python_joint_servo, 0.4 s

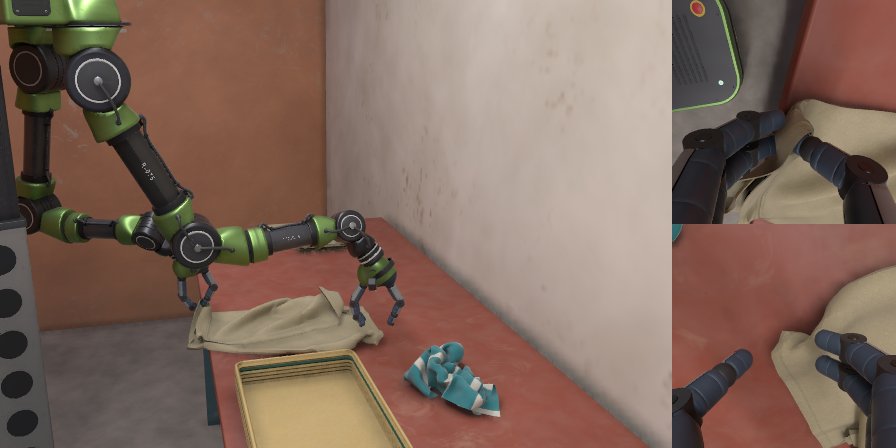R joints 15 20 76 -19 -60 -150, 626 -396 872, 0 0 -100, -77 64 0, 50, tips 0 -34 146, 12 33 147, -12 33 147. L joints -52 -18 111 -34 -54 -128, 345 -23 844, 15 -11 -98, 97 -19 17, 0, tips 0 5 142, 12 -8 145, -12 -8 145. Torso joints 698. Base. Camera -295 -1588 1539, 54 80 -28, 83 -56 0
right.servo_j([0.257, 0.346, 1.325, -0.326, -1.043, -2.626])
right.gripper.move(0.050)
right.move_thumb(0.000, -0.034, 0.146)
right.move_index(0.012, 0.033, 0.147)
right.move_middle(-0.012, 0.033, 0.147)
left.servo_j([-0.906, -0.321, 1.942, -0.592, -0.946, -2.225])
left.gripper.move(0.000)
left.move_thumb(0.000, 0.005, 0.142)
left.move_index(0.012, -0.008, 0.145)
left.move_middle(-0.012, -0.008, 0.145)
torso.move(0.698)
base.move(0.000, 0.000, 0.000)

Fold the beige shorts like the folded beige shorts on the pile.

right.servo_j([0.244, 0.387, 1.235, -0.317, -1.014, -2.623])
right.gripper.move(0.051)
right.move_thumb(0.000, -0.035, 0.146)
left.servo_j([-0.906, -0.320, 1.940, -0.592, -0.945, -2.225])
left.move_thumb(0.000, -0.009, 0.134)
left.move_index(0.012, 0.005, 0.139)
left.move_middle(-0.012, 0.005, 0.139)
base.move(0.000, 0.000, 0.001)
